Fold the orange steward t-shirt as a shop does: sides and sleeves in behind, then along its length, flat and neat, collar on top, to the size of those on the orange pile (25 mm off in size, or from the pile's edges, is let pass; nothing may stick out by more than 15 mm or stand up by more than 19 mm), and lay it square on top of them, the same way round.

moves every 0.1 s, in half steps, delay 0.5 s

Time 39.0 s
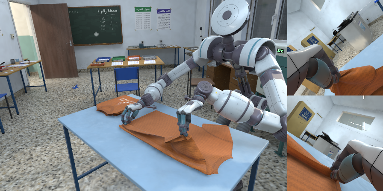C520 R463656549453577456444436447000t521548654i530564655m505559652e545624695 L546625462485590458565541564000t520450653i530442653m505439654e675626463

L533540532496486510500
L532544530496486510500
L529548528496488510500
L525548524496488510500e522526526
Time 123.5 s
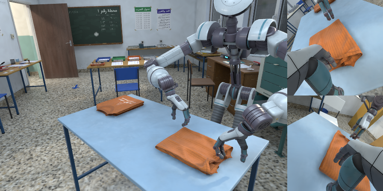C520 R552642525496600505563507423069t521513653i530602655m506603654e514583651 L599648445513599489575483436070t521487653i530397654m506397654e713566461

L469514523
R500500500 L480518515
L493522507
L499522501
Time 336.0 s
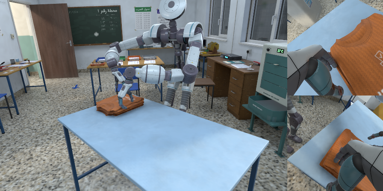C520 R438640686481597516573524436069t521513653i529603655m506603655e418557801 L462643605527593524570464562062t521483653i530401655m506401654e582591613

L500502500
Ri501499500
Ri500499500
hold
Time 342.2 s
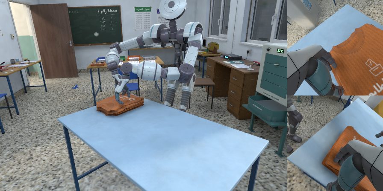C520 R438645687482597516573524436069t521513653i529602655m506603655e419559801 L455633613526594523570465562062t521483653i530401655m505401654e575589614

L488510513
Ri500501500 L492510506
L497514503
Rm500500501 L499516501
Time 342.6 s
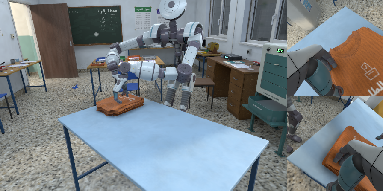C520 R438645687482597516573524436068t521513653i530602655m506602655e419559801 L450634616525594522571466562062t521483653i530401655m505401654e571589616

L500518500e503502497
L500516500
L501514499
Rm501499500 L501512499
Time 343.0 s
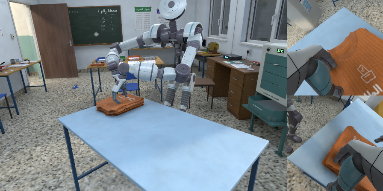C520 R438645687482597516573524436069t521513653i530603655m505602654e419559801 L449637618525594522571467562062t521483653i530401655m505401654e569590618

L503512497
L504510496
Ri500499500 L507508493
L508506491
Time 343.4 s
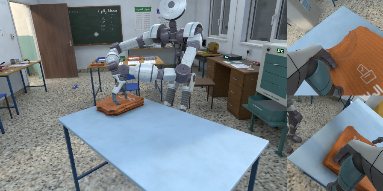C520 R438645687482597515573524436069t521513653i530603655m505603655e419559801 L449640618525594522571467562062t521483653i530401655m505401654e570591617

L507504493
L507504493
L504502493
L507502493
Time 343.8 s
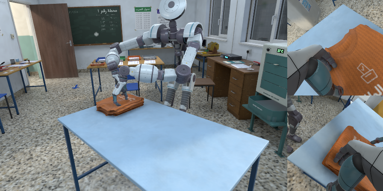C520 R438645687482597515573524436069t521513653i530603655m506602654e419559801 L449642618525594522571467562062t521483653i530401655m505401654e571592618

Rm499500500 L507502493
L507502493
Ri500501500m499501500 L506502494
Rm500501500 L506500494m501500500
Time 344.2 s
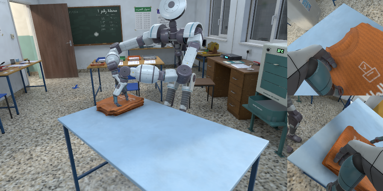C520 R438645687482597515573524436068t521513653i530602655m506602654e419559801 L451642616525594522571467562062t521483653i530401655m505401654e572592617

L507500493
L507500493i499500500
R500502500 L506502494
L506502494
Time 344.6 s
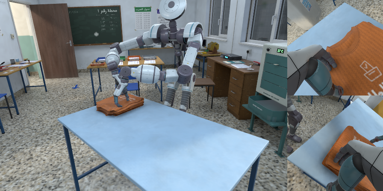C520 R438645687482597515573524436068t521513653i530602655m505602654e419559801 L452642615525594522571467562062t521483653i530401655m505401654e573592617

Ri500499500 L504500496
L504500496m499500500
hold
hold
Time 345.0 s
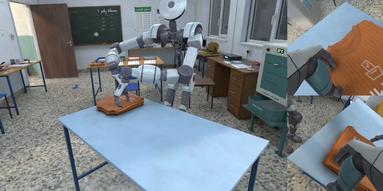C520 R438645687482597516573524436069t521513653i530603654m506603654e419559801 L453643613525594522571467562062t521483653i530401655m506401654e575592616

hold
Rm501500500 Li501500500
hold
L501500499
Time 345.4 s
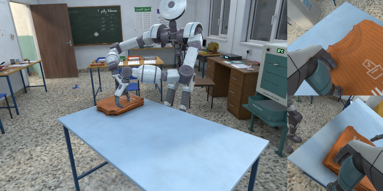C520 R438645687482597515573524436068t521513653i530602654m506602654e419559801 L454642613525594522571467562062t521483653i530401655m505401654e576592616

hold
Rm500500501
Ri500500501
hold
Li499500500
L499502499
Rm499500500
Ri500500499 L500504500
L500504500
Rm500500499 L500506500
L500506500
L500506500
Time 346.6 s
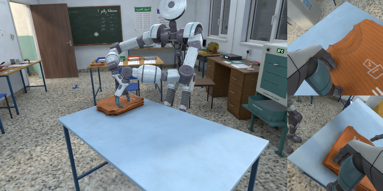C520 R438645687482597515573524436068t521513653i530602655m506602655e419559801 L454643612525594522571467562062t521483653i530401655m505401654e576592616

L500506500m501500500
hold
Ri501501500
R500498500m500501501 Li501499500m500499500
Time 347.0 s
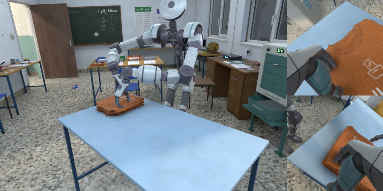C520 R438645687482597515573524436068t521513653i530602654m505602654e419559801 L454643612525594522571467562062t521483653i529401655m505401654e576593616

R500496500
R500492500
R500490500m501500500 L500500500500500500500
R499486499 L500496500i500498500
R499484499m500499500 L500490503m500498501
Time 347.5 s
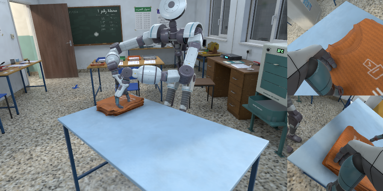C520 R438645687482597516573524436069t521513653i530603654m505603654e419559801 L454644612525594522571467562062t521483653i530402654m506401654e576593616

R499482499i499499500 L500484503
R500480500 L500478500m500499500
R500480500 L500474500i499500500m500501500
R500480500 L500474503i500501500
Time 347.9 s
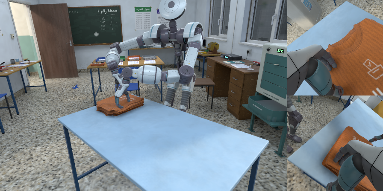C520 R438643687481597516573524436069t521513653i531603654m506603655e418559802 L454643612524595521571467563062t521483653i530401654m506401654e576593616

R499480499500502500500 L502478507i500501500
R494478497 L503480514
R491478495499502499500 L506480525e504494496
R489478492499502499500 L508482538499500501500e506498497
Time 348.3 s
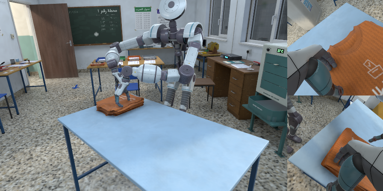C520 R438639687481597516573524436068t521513653i530602654m506602655e418557802 L454639613525594522571467563063t521483653i530400654m506400655e576592615

R484480488499504499500 L509484548
R480480486 L511488555
R477480483e494490489 L510490554500500500500
R473478482500502500500 L508496549
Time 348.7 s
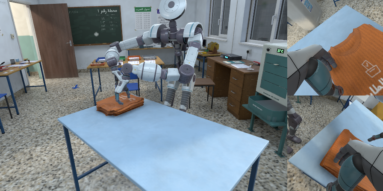C520 R437635687482597515572524435068t521513653i530602654m506602655e418556803 L455635615524595522571467563062t521483653i530401654m506401655e576591615

R470478479500504497500 L508502547500500500500
R466478475 L508506547
R464478474499502499500 L509510545
R460478473499502501500 L508512541499500501500
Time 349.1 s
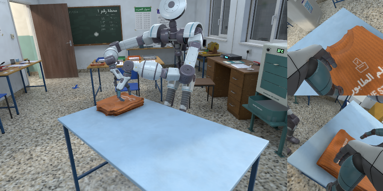C520 R433631684483597515571523433068t521513653i530602654m506602655e417555801 L457632625523595521571469563062t521483653i530401654m506401655e577592615

R458478471500504500500 L506514534
R458478468 L505514527
R456480468500502500500 L503516517
R454480467499502501500 L502516507
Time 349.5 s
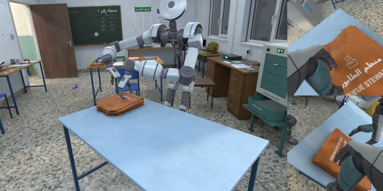C520 R427626679484598515570522432068t521513653i530602654m506602655e416554797 L459633635523595520571469563062t521483653i530401654m506401655e578595617

R457480470 L501518501e503502500
R463482472500504500500 L501520501e504500499
R470486477 L501520501e504504501
R476490482 L501516501
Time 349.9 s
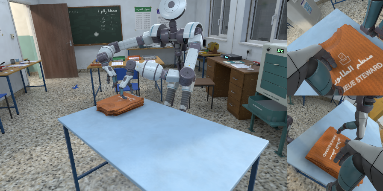C520 R419622674485598515569521431068t521513653i530602654m506602655e415555792 L460636640522596520571470563062t521483653i530401654m506401655e578598619

R483492489499500501500 L500510500
R490496493 L500506500
L500504500
R499500499
